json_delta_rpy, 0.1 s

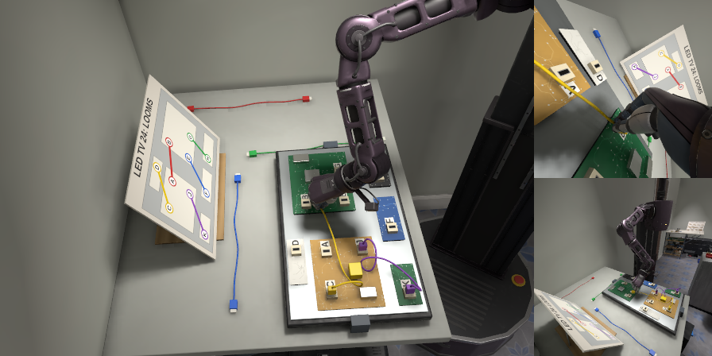R 418 -378 94, -22 -19 -96, 65 -76 0, 0, tips 14 34 106, 17 46 106, 6 37 53, -8 35 48, -18 34 43. Base. Camera 1019 -71 1040, -50 -38 -78, -55 83 -6

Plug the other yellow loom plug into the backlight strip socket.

{"arm": {"position": {"x": -0.7, "y": 0.0, "z": 0.4}}}
